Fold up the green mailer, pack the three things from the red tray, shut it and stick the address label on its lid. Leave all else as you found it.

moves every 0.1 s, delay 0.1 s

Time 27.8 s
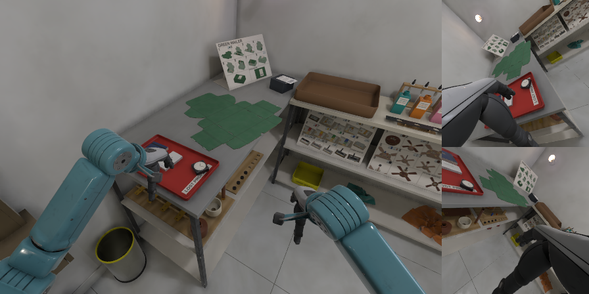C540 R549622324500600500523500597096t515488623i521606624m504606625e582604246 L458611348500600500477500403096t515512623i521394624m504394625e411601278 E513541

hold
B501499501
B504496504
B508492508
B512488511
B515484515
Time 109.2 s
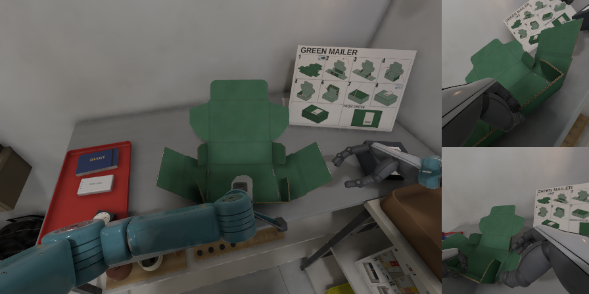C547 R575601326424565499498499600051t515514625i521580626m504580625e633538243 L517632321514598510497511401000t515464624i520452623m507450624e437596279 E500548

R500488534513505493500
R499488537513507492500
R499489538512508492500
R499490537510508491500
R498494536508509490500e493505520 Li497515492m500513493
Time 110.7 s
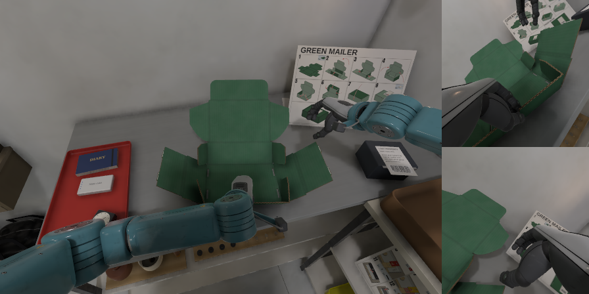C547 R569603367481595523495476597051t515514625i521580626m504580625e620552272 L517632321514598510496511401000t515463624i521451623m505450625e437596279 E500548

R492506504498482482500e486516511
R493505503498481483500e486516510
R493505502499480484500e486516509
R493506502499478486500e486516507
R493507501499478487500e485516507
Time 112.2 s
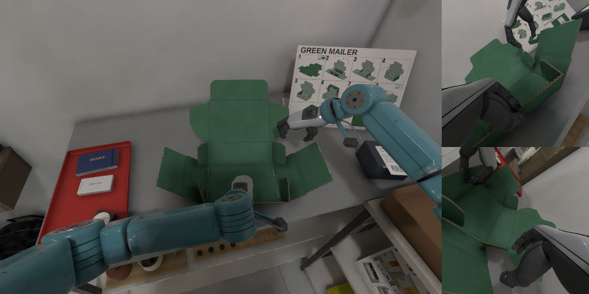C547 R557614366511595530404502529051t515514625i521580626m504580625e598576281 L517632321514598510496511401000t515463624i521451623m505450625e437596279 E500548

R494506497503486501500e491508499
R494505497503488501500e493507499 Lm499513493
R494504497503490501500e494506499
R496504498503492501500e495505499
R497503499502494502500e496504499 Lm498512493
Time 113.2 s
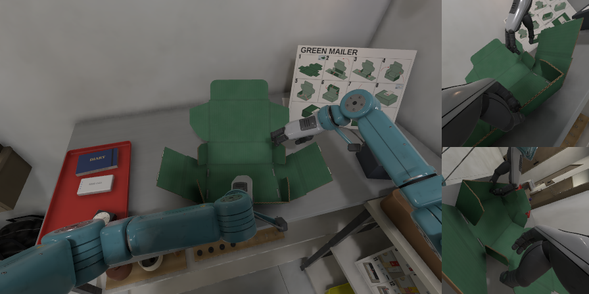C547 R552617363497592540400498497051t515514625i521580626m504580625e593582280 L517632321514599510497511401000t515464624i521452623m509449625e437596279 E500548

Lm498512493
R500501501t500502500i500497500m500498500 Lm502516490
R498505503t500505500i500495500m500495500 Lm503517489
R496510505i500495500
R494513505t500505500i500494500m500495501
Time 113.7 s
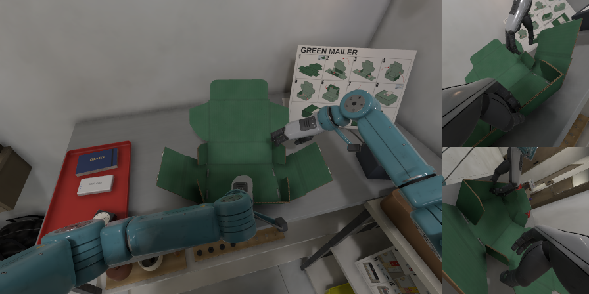C547 R552618364497592540400498497047t515515625i521577626m504577625e593582281 L517632321514598510496511401000t514463623i521451623m504450625e437596279 E500548

R494513506t500504500i500493500m500496501
R495513506t500504500i500494500m500495500
R495513506t500505500i500493500m500494500
R495513505t500505500i500493500m500494500
R495512505t500505500i500493500m500494500
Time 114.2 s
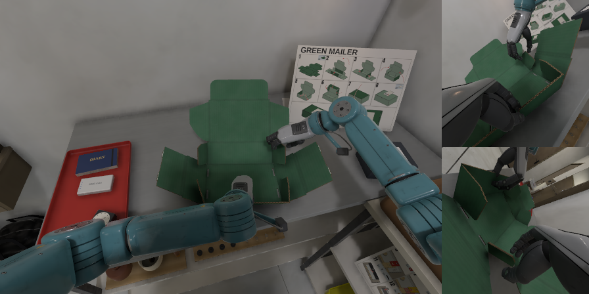C547 R549625367497592540400498497032t515522625i521568626m504570626e588582283 L517632321514598510496511401000t514463623i521452623m504450625e437596279 E500548

R496508504t500505500i500493500m500494500
Rt500506500i500493500m500494500
Rt500506500i500493500m500494500
Rt500505499i500493499m500494499
R500501500t500506499i500493499m500494499
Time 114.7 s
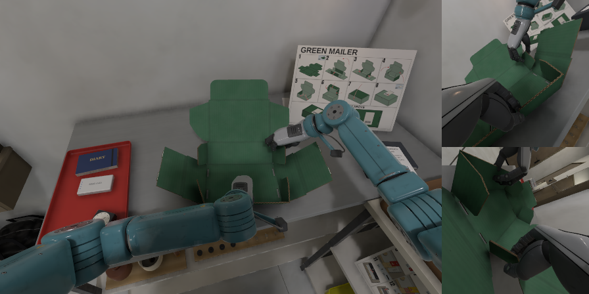C547 R548628368497592540400498497013t515530625i521557626m504560626e585583284 L517632321514598510496511401000t514463623i521452623m504450625e437596279 E500548

R500502500t500505500m500494500
R500503500m500495500 Lt501468485
R500504500t500499500m499500500
R501505500t501511496i499491497m500497498
R501505500t503525489i499483492m500493495
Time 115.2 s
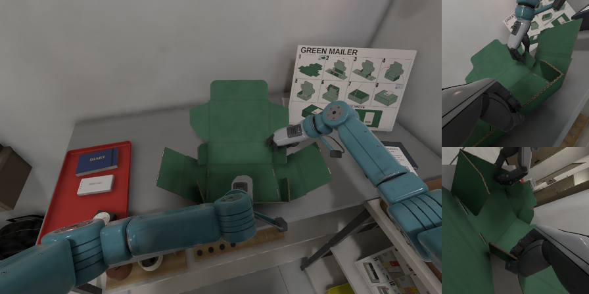C547 R548629368497592540400497497003t515534625i521552626m504554626e585583284 L517632321514598510496511401000t514463624i521452623m504450625e437596279 E500548

Rt505533483i498477487m501489494
Rt505531484i499477487
Rt505531485i499476488
hold
hold
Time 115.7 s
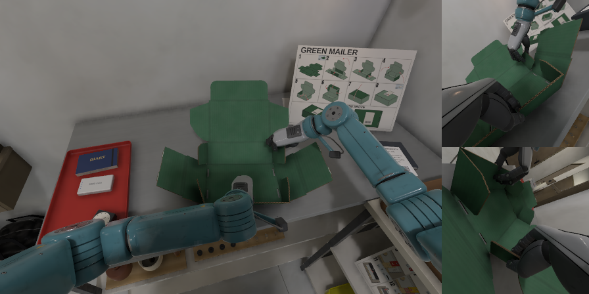C547 R547629368496591540400497497000t515538623i521550625m504553624e585583284 L517632321514598510496511401000t514463624i521452623m504450625e437596279 E500548

R502504497501502498500 L499506501
R501504492504504496500 L499505502497499500500
R501504489506506494500 L499505503496498500500
R500504488505506495500 L499505503
R499504488505506496500 L499505503497499501500
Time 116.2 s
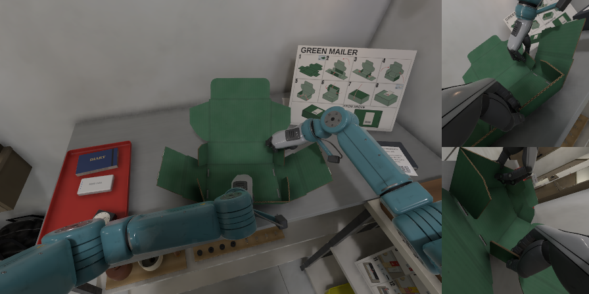C547 R547629366502589546400501502000t515538623i521550625m505552624e588586279 L517632321515599508498509400000t514464624i521452623m504450625e437596280 E500548

R499505489505506496500 L499505504497498501500
R499506488505507497500 L499505504497498501500
R500507488505507498500 L500505504497498501500
R501507492503505499500
R502506496
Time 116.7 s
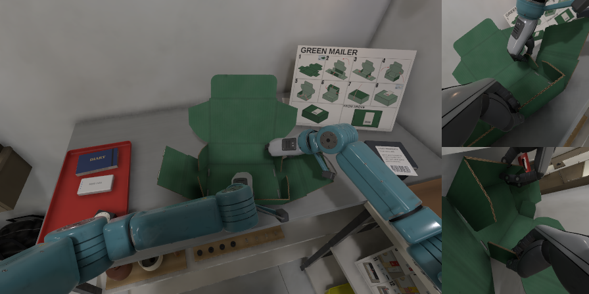C547 R546628361512582555401505514000t515538623i521549625m504552624e592592270 L517632323514599505500505400000t514464624i520452623m504450624e439595280 E500548

hold
Rt506531484i497477487
Lt500472487i499512493m502513492
L499505500501500501500t500488496i500505498m501506497e498499501
L499504498504501501500t500501500i500499500m501500500
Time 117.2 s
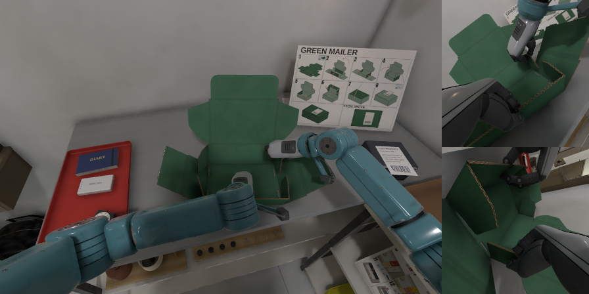C547 R546628361513581556401505516000t515538623i521549625m504552624e593592268 L517632323514599505500505400000t513464624i521452623m503450624e439595280 E500548

L499502497507501501500m500499500
Rm500492497 L499500496508501501500t500501500i500498500m500498500
L500499496509500500500t500501499i500497500m500497500
L500498496509500500500t500503500i500495501m500494500
L500496496508500500500t501509500i500486502m500486500
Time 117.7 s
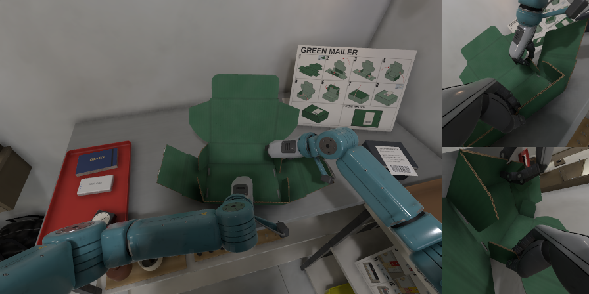C547 R546628361513582556401505516000t515538623i521550625m504552624e593592268 L517632321514597519499519402004t514467624i521449623m504448624e437596279 E500548

L500494496507500500500t501513500i500481502m500486500
L499479498t501516501i500479502m500482501
L496463500t501517501i500480501m500480501e498491512
L483460503496501497500t501518500i500481500m500481501e484488513
Ri497476486 L467467505491501495500t500518500i500482500m500480500e467489507
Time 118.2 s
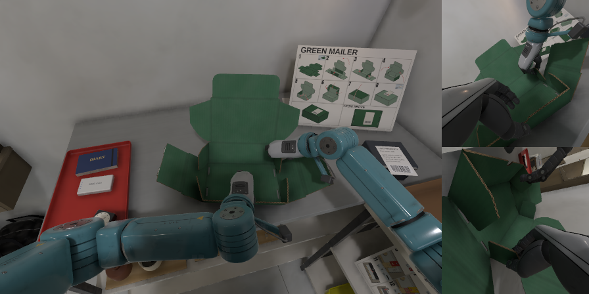C547 R546628361513582556401505516000t515538623i521550625m504552624e593592268 L515620320515595526499527404051t515487625i521421626m504422626e436595280 E500548

L456475506489501493500t500518500i500482500m500481500e456490501
L453482506488501492500t500514499i500486500m500484500e451490496
L451487505490501492500t500507499i500491499e447489489
L450489505494501491500e443487481
L449493505500500489500e439485469
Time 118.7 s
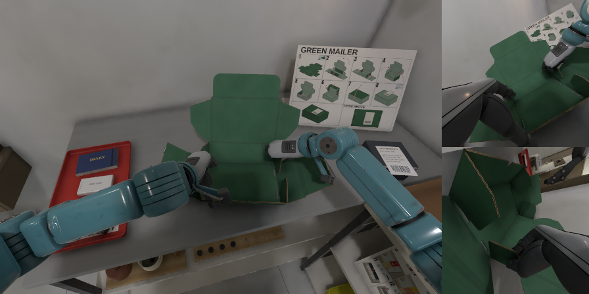C547 R546628361513582556401505516000t515538623i521549625m504551624e593592268 L491609322529595508499508400096t515509624i521398625m504398626e412590279 E500548

L448497504506500488500
L448499503511499487500
L448501503514498486500
L448505503516498487500
L450510503516499487500
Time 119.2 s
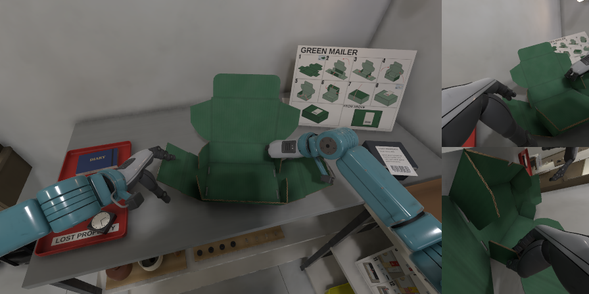C547 R546628361513582556401505516000t515538623i521549625m504551624e593592268 L464607325550583523504524403096t515509624i521399626m504397626e380579256 E500548

L463525500511500491500
L479539498506500495500
L491532499
L497515499
L499503500
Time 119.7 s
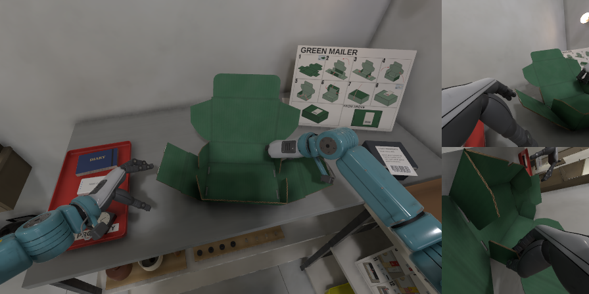C547 R546628361513582556401505516000t515538623i521550625m504551624e593592268 L450619326560573534508537407096t515509624i521399626m504397626e374577236 E500548

hold
L500501501
L493509509498505499500
L485517519496511498500
L491516518490509498500
L506511508484503501500
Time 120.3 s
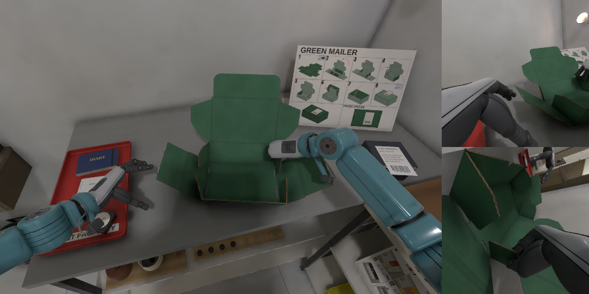C547 R546628361513582556401505516000t515538623i521550625m504551624e593592268 L447623329563573527501534406096t515509624i521399626m504397626e373575241 E500548

L516508501482500503500e499482535
L523506499485500503500e505495527
L526502498496500501500e509510512
L524495497510499499500
L524493496516496500500
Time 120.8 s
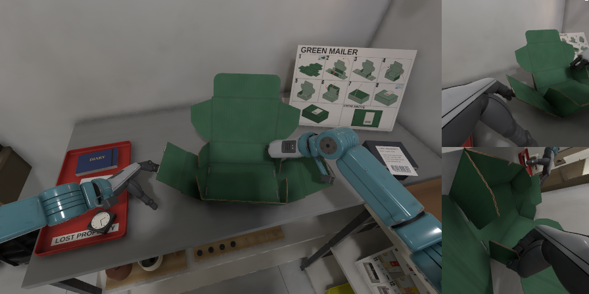C547 R546628361513582556401505516000t515538623i521550625m504551624e593592268 L456627330562578509498513401096t515509624i521399626m504397626e374570256 E500548

Ri497475486m501493497 L528493497515491502500
L535493499512486505500
L540494499508482507500
R502507495499502500500 L541495499503482507500e555544502
R502508489500505501500 L539497499500485505500e554534507
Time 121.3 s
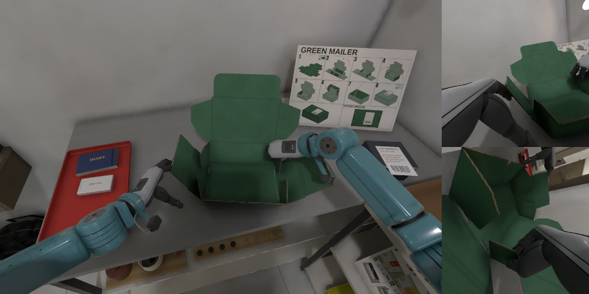C547 R546628361513582556401505516000t515538623i521550625m504551624e593592268 L472623330552576538515535408096t515509624i521399626m504397626e390593247 E500548

R502510485500506501500 L532498500500490503500i501497499e544524506
R501512485500504502500 L521500499500495502500e528513503
R500513486500502502500 L512500500501497501500i501496499e515507501
R500515488500501502500 L509500500502498500500
R500514491500500502500 L508500501t501499500
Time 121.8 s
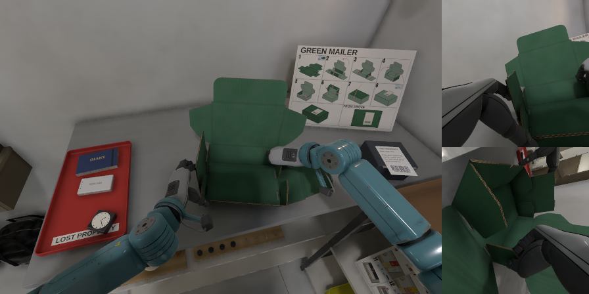C547 R546629355515580559403501523000t514538623i521549625m504551624e594596261 L485622330541579547529537412096t515510624i521398625m504397626e410605249 E500548

Lt501500500
R501510498
L500501501i501500500
Li501501500
hold
